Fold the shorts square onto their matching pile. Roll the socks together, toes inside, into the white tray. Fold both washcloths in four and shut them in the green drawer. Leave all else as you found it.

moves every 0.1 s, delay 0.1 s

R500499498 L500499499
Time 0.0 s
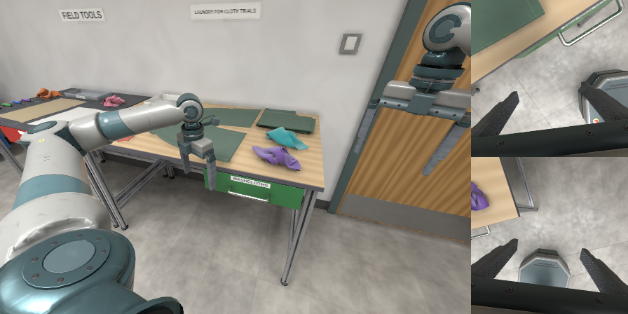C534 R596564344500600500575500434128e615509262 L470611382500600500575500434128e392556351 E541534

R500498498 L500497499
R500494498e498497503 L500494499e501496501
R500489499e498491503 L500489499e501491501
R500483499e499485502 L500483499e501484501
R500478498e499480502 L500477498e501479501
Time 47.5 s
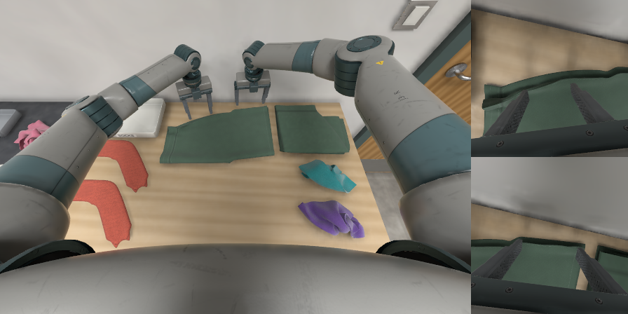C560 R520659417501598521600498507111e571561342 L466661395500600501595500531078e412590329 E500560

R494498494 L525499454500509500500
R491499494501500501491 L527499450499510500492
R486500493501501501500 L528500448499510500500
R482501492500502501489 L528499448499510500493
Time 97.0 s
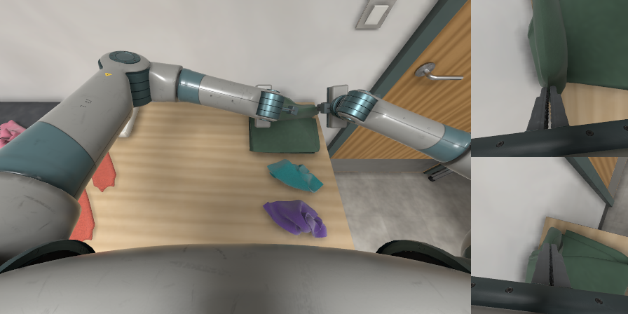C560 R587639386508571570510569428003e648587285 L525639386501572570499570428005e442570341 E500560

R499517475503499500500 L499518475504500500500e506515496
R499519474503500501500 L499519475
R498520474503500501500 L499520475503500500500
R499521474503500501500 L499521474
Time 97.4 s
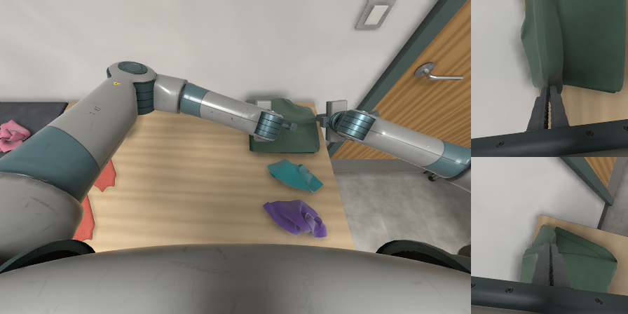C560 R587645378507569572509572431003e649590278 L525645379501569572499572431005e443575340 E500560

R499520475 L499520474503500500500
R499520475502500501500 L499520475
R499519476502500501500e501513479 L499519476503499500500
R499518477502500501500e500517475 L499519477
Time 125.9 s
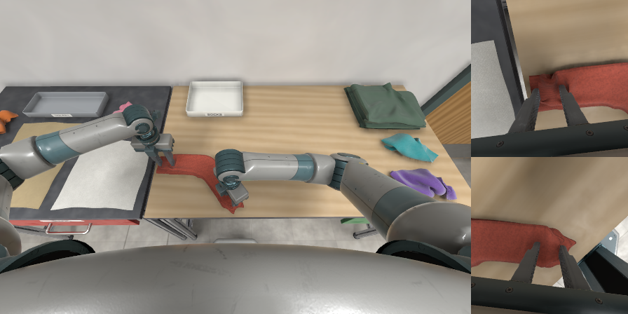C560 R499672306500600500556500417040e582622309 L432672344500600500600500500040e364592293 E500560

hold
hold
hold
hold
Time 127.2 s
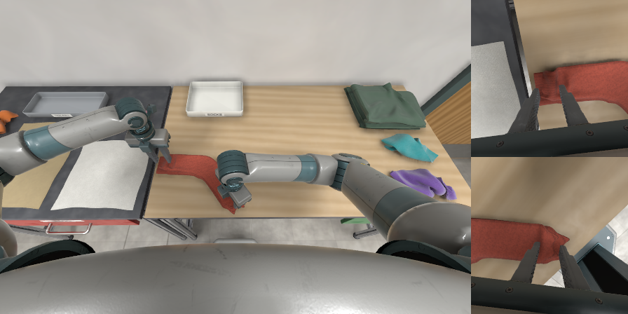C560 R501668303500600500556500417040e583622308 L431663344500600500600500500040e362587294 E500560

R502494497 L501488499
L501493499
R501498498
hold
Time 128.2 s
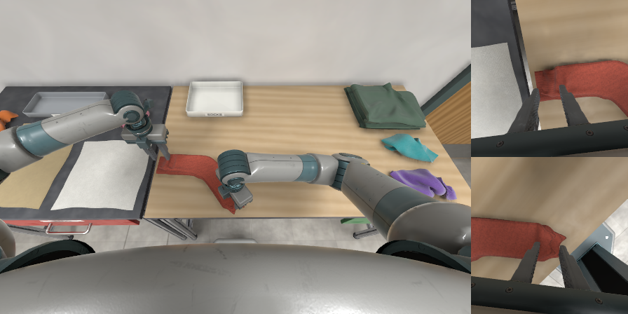C560 R502667302500600500556500417044e583622308 L431659344502600500600498500044e361586294 E500560

R499505501502500502500 L507481501500500491500
R499506501503500502500 L509478501500500490504
R499506501 L510476501500500489500
R499506500502500501500 L510475502500500488504
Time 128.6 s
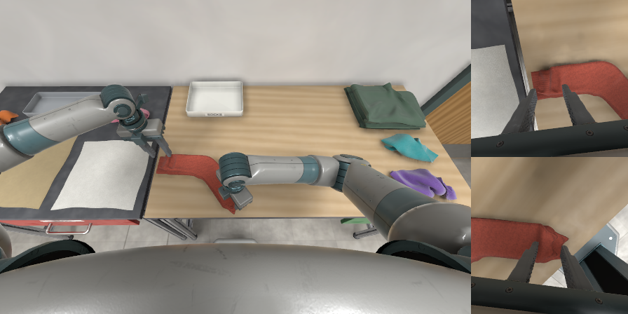C560 R501669303498600503556504417046e584623307 L433653344512599500599488500052e358583291 E500560

R500506500 L510475502500500488500
R500506499 L509476502500500488503
R501505500 L508478501500500489500
R501505499e502499501 L507481501500500490500
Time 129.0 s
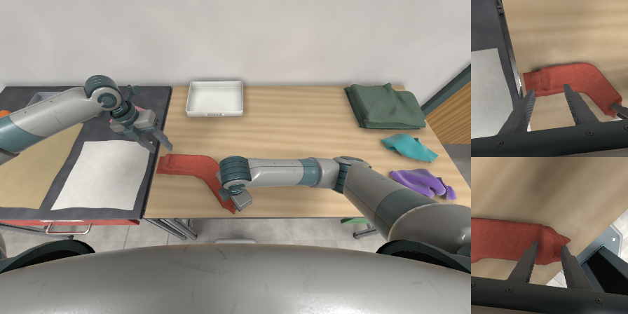C560 R501671303498600504556505417046e585623306 L437645345526597500597474500059e355580288 E500560

R501504499 L506485500500500493500
R501503499 L505489500500500495500
hold
hold
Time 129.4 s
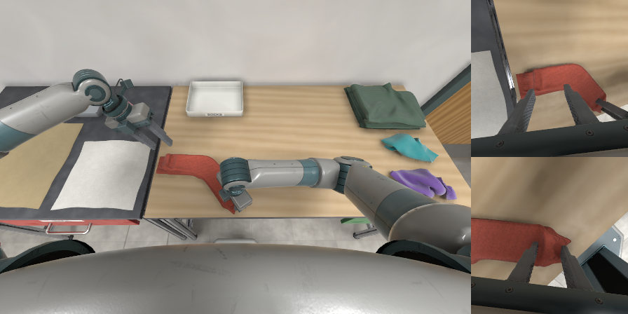C560 R501673303497600504556505417046e585623307 L438640346534594500594466500059e354579287 E500560

hold
L501499499
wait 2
R500501500500500500497
R500501501500500500492
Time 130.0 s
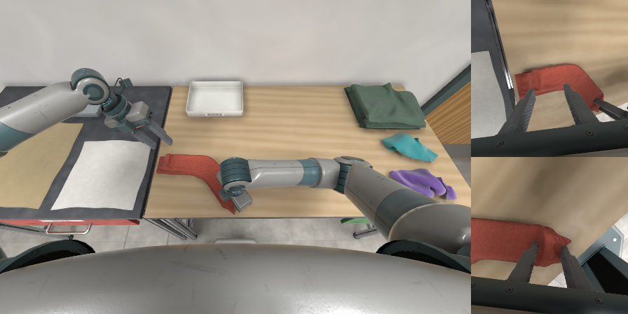C560 R501673303497600504556505417044e585623307 L438640346534594500594466500059e354579287 E500560

R499501502
R499501501500500500492
R499501502
R499501501500500500497
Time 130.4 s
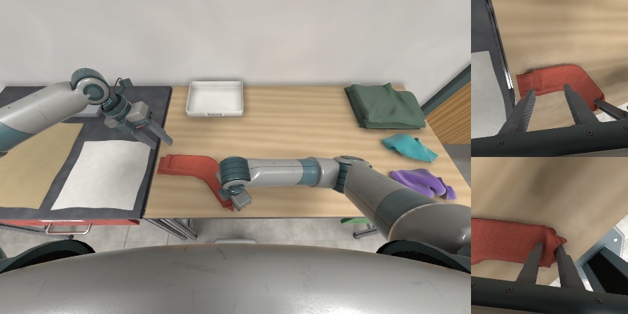C560 R500673304497600505556505417030e585623307 L438640346534594500594466500059e354579287 E500560

R499501502
R499501501500500500495
R499501502
R499501501500500500495
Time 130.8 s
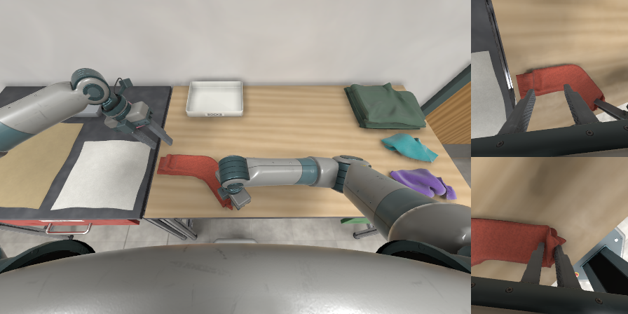C560 R500673305497600505556505417022e584623307 L438640346534594500594466500059e354579287 E500560

R499501502
R499501501500500500495
R499501502
R500501501500500500496
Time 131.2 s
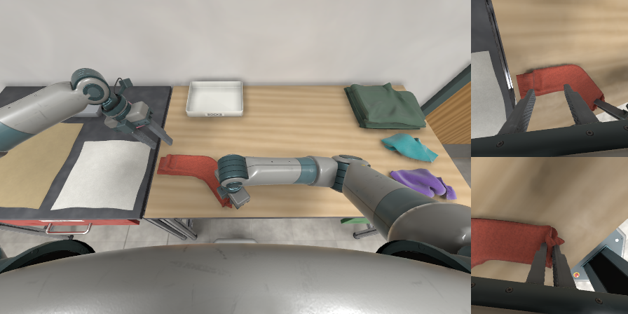C560 R499672306497600505556506417013e584622308 L438640346534594500594466500059e354579287 E500560

R500501502
R500501502500500500497
R499501502
R499501502
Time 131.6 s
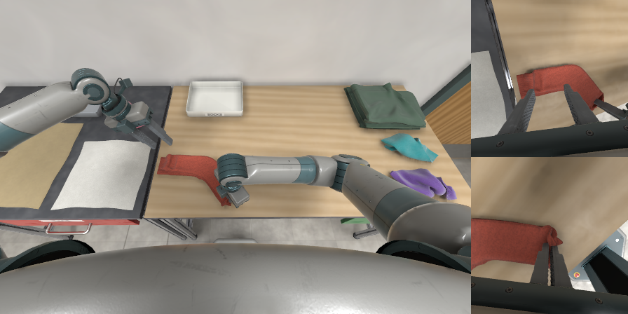C560 R499672307497600505556505417005e583622308 L438640346534594500594466500059e354579287 E500560

R499501502
R499501502
R500501502500500500490
R500501501
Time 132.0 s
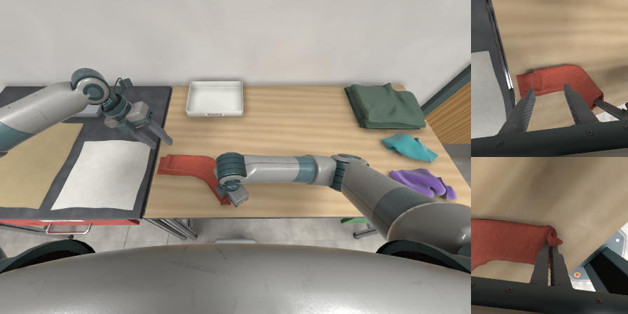C560 R498672307497600505556505417005e583622308 L438640346534594500594466500059e354579287 E500560

hold
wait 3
L501499501501500500500
L500500503503501500500
L499501506505502500500
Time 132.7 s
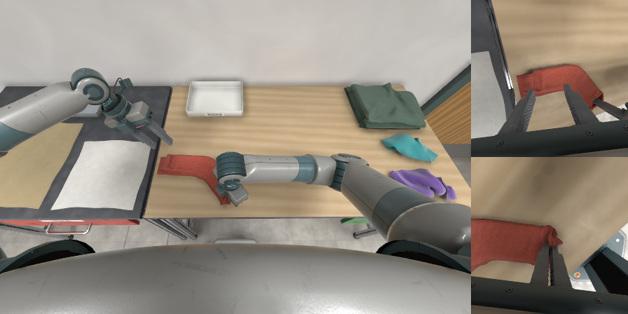C560 R498672308497600505556505417005e583622308 L438640346534594501594466499059e354579287 E500560

L499501509507503500500
L498502513509505501500
L497502516512506501500e498498497
L496502520514508502500e498497498
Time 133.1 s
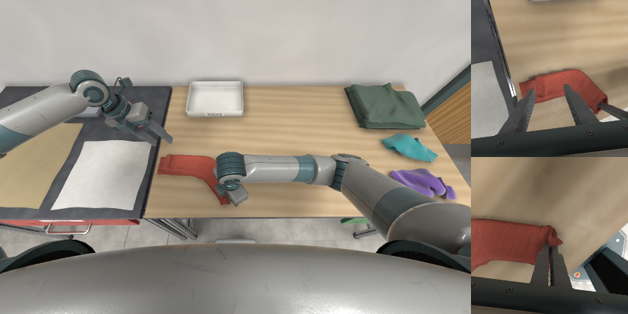C560 R498672308497600505556505417005e583622308 L437641351534594508594467491059e353579286 E500560

L495501522516509502500
L495500525518511503500
L494499527520512504500
L493497530523514506500
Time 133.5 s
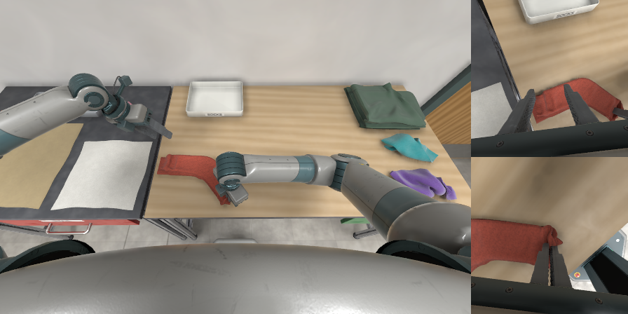C560 R498672308497600505556505417005e583622308 L435641359533592523593473473059e352578284 E500560

L493495532525515507500
L493493533527517508500
L493490533528519510500
L494486532530521512500
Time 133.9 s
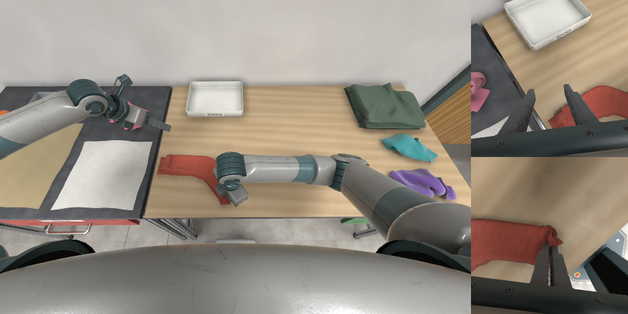C560 R498672308497600505556505417005e583622308 L433640370532584543586493450059e351578282 E500560

L495483531532522515500
L497480528533524517500
L499478526533525519500
L502475523534526521500e497504490
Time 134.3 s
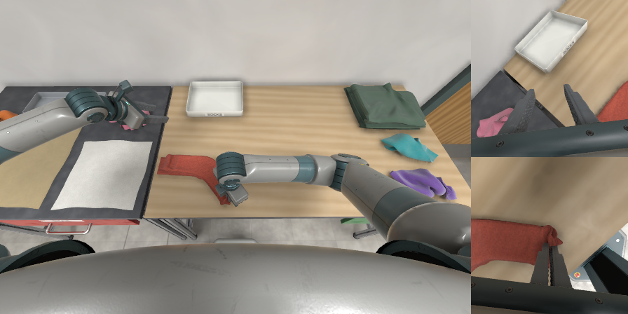C560 R498672308497600505556505417005e583622308 L431633382533568566563536431059e349578278 E500560

L506475519534526524500e498506491
L509476514534526526500e499507491
L512476510535526529500e500508492
L514478506534526531500e501509493
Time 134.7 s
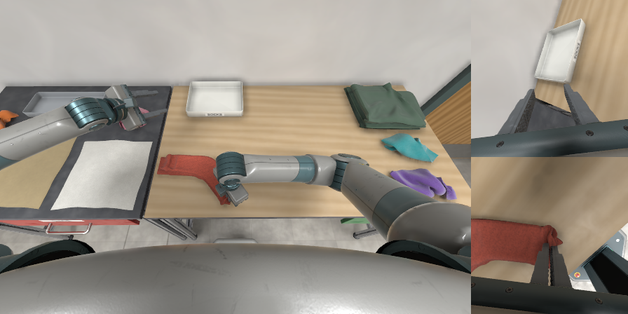C560 R498673308497600505556505417005e583622308 L434625387537549579524577440059e349580275 E500560

L517479503534525532500e502511494
L519481500534523533500e503513495
L521483498534522534500e504515495
L522484496535520535500
